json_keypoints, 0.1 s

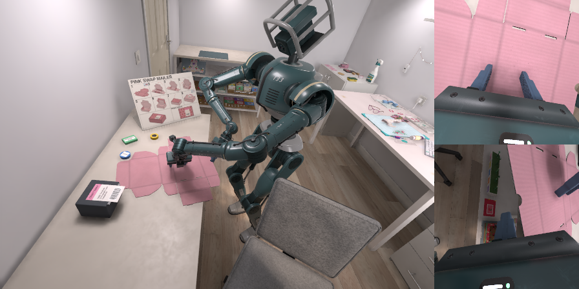R 365 13 797, 60 35 -72, 77 -1 64, 0. L 560 43 838, -1 -47 -88, -100 2 0, 60. Base. Camera 682 791 1551, -31 -73 -61, -94 32 10
{"right": {"points": [292.2, -29.2, 882.9, 357.0, 12.7, 790.4, 372.3, 12.6, 803.3]}, "left": {"points": [561.0, 99.5, 943.6, 520.1, 43.5, 837.8, 600.1, 42.0, 837.9]}, "base": [0.0, 0.0, 0.000]}

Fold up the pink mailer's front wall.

{"right": {"points": [294.7, -29.5, 882.3, 359.2, 12.4, 789.6, 374.5, 12.2, 802.4]}, "left": {"points": [560.1, 98.3, 930.3, 519.8, 43.2, 823.8, 599.8, 41.9, 824.2]}, "base": [0.0, 0.1, 0.000]}
